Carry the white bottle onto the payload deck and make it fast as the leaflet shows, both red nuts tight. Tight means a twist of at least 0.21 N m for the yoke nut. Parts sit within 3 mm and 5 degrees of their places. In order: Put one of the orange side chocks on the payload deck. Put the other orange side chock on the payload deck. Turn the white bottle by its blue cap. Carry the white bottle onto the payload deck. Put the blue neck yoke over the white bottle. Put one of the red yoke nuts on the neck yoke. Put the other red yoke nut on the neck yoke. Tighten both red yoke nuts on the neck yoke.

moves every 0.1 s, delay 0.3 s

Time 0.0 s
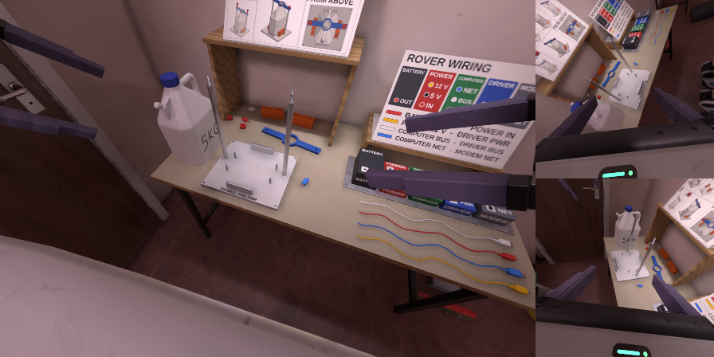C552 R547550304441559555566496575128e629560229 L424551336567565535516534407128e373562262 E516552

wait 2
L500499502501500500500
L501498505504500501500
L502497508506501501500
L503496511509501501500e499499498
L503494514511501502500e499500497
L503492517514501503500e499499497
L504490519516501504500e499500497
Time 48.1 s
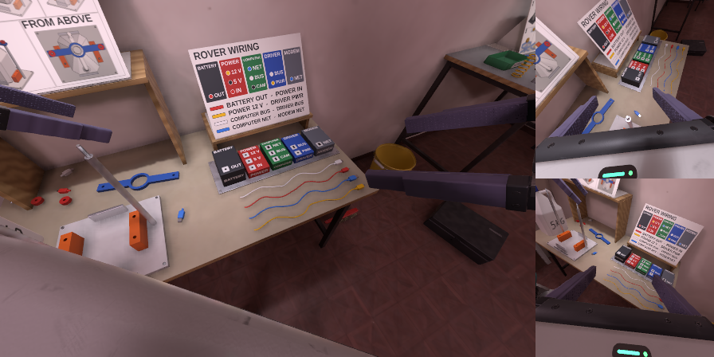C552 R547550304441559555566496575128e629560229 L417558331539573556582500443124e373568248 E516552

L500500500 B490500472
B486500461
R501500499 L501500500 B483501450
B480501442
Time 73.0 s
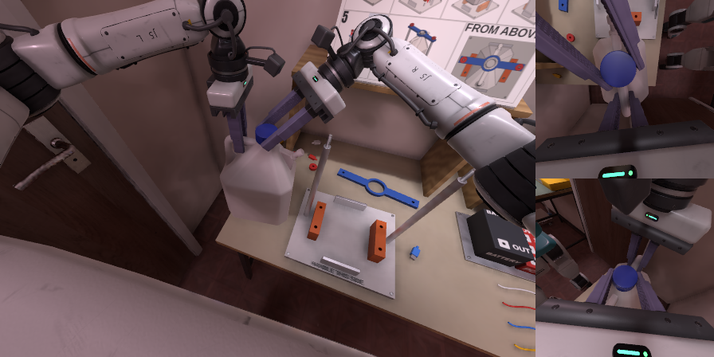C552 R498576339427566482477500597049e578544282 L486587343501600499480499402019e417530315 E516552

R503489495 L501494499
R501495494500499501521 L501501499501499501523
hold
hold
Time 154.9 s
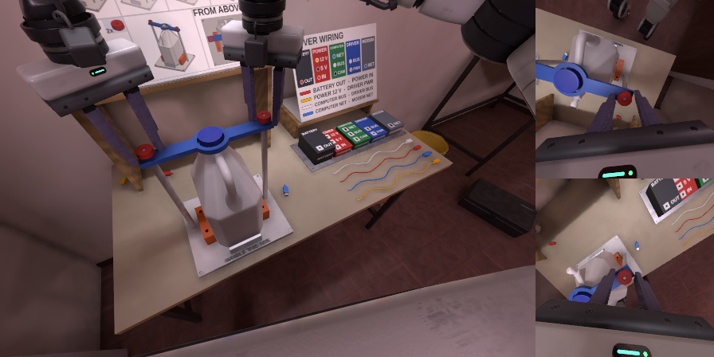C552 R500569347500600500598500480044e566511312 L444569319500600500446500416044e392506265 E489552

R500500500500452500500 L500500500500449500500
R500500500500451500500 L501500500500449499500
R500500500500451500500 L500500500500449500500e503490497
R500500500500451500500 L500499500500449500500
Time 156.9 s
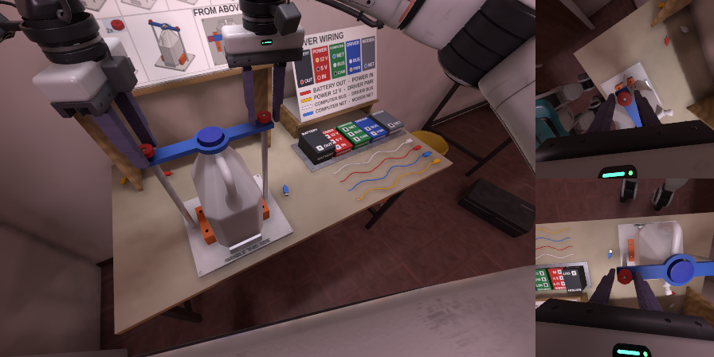C552 R500569347500600500406499467044e566519314 L444569319500600500482500598044e402486258 E489552

R500500500500496499469 L499500500500497500460
R500500500500513500500 L500500500500513500490
R500500500500530500500 L500500500500531500490
R501500500500543500500 L500500500500545500490
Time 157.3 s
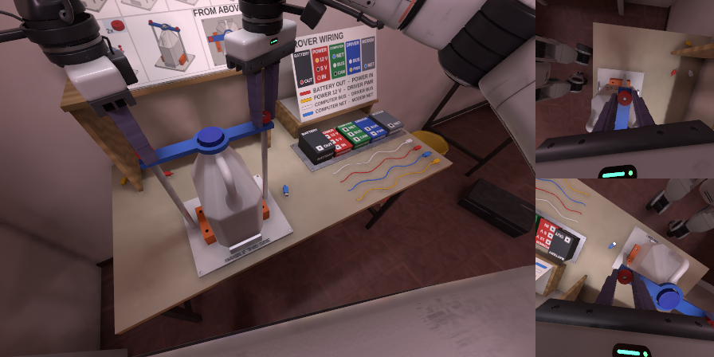C552 R500569347500600500436500423030e565518314 L444569319500600500433500574030e405482257 E489552

R500500500500548500500 L500500500500551500500
R500500500500549500500 L500500500500551500500
R500500500500549500500 L500500500500551500500
R500500500500549500500 L500500500500551500500
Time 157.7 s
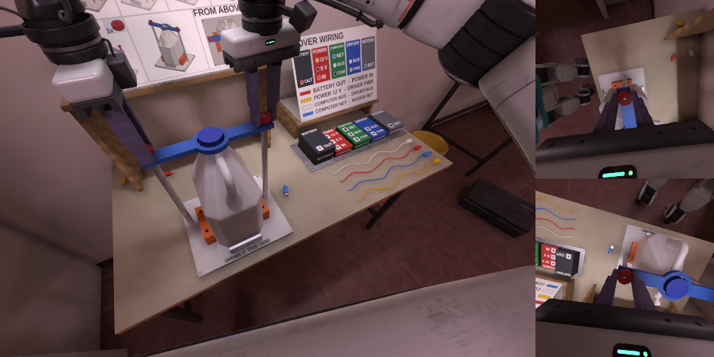C552 R500569347500600500411500454030e566518313 L444569319500600500469500595030e402486258 E489552

R500500500500549500500 L500500500500551500500
R500500500500548500500 L500500500500552500500e495508503
R500500500500548500500 L500500500500552500500
R500500500500549500500 L500500500500551500500
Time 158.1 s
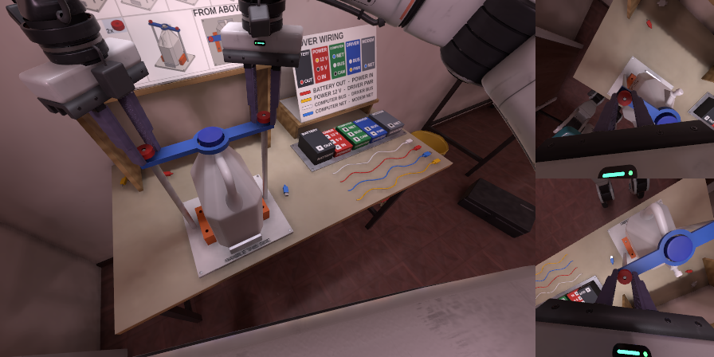C552 R500569347500600500403500526030e566517313 L444569319500600500544500590030e398491260 E489552

R500500500500549500500 L500500500500551500500
R500500500500549500500 L500499500500551500500
R500500500500549500500e500494498 L500499500500552500500e497508502
R500500500500549500500 L500499500500552500500
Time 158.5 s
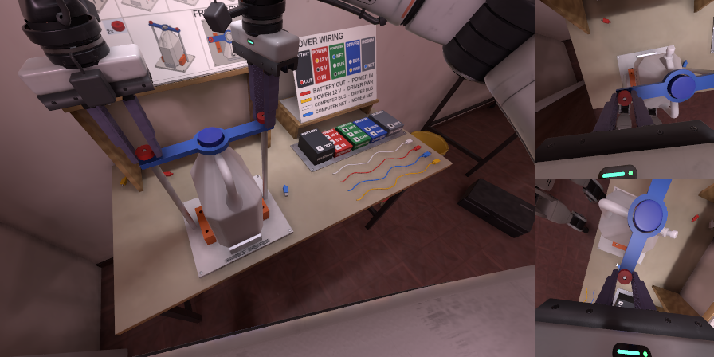C552 R500569347500600500446500584030e566516313 L444569319500600500594500533030e396496262 E489552

R499500500500548500500 L500499500500551500500
R499500501500548500500 L501499500500551500500
R500500501500549500500 L501499500500551500500e498506502
R500500501500549500500 L501499500500551500500
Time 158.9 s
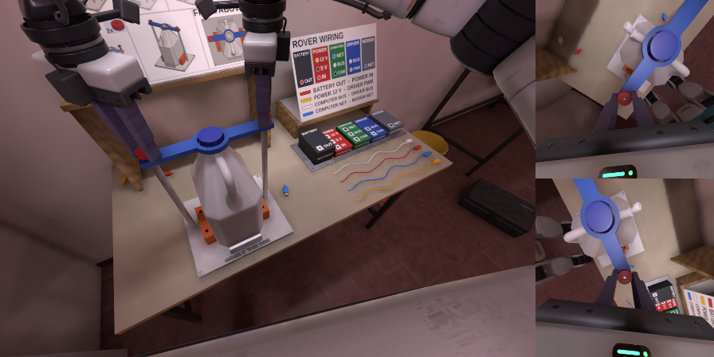C552 R500569346500600500517500599030e566514313 L444569319500600500590500457030e394500263 E489552

R500500501500549500500 L501499500500552500500
R500500501500549500500 L501499500500552500500e498506502
R500500501500549500500 L501499500500551500500
R500500501500549500500 L501499500500551500500
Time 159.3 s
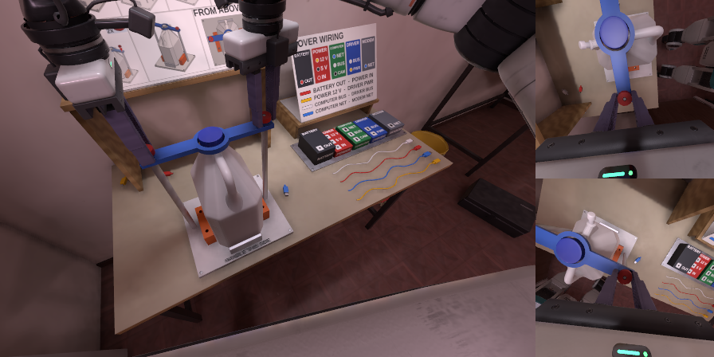C552 R500569346500600500578500562030e566513312 L444569319500600500535500406030e393504264 E489552

R500500501501549500500 L501499500500552500500
R500500501501549500500 L501499500500552500500e499505501
R500500501500548500500 L501499500500551500500
R500500501500548500500e499492497 L501499500499551500500
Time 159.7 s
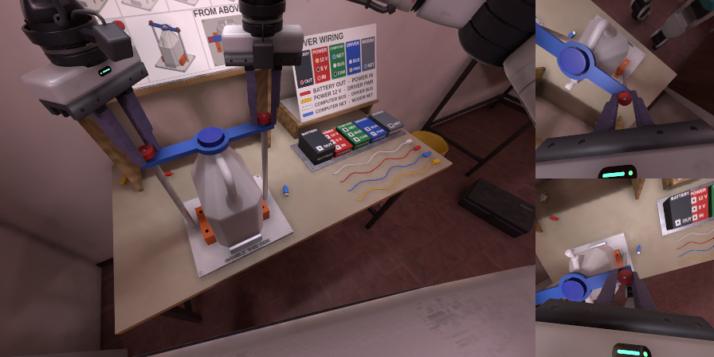C552 R500569346500600500600500493030e566511312 L444569319500600500459500409030e392508265 E489552

R500499501500549500500 L501499500499552500500
R500499501500549500500 L501499500500552500500
R501499501500549500500 L500499499500551500500e499503501
R501499501500547500514 L500499499500549500514
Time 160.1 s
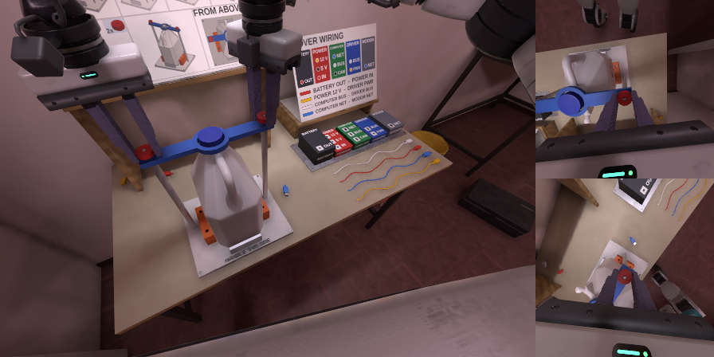C552 R500569346500600500570500428030e566509311 L444569319500600500407500464030e391510266 E489552

R501499501500536500500 L500499499500537500500
R501499501500523500500 L500499500500524500500
R500500500500511500500 L500499500500512500500
hold
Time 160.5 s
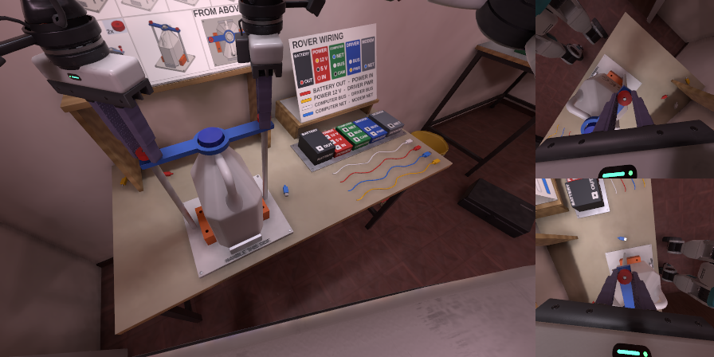C552 R500570346500600500504500400030e566506310 L444569319500600500408500539030e391513267 E489552

hold
hold
hold
hold
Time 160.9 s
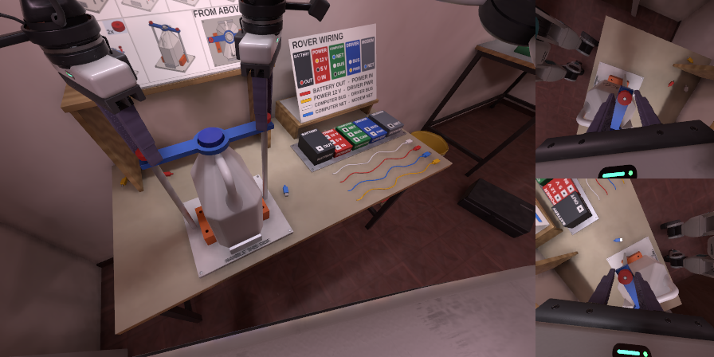C552 R500570347500600500482500402044e566505310 L444569319500600500419500558044e391514267 E489552

R500500500500493500500 L500500500500492500500
R500500500500483500500 L500500500500482500500
R501500500500468500500 L500500500500467500500
R500500500500455500500 L500500500500454500500e501491497
R500500499500449500500 L500499500500448500500
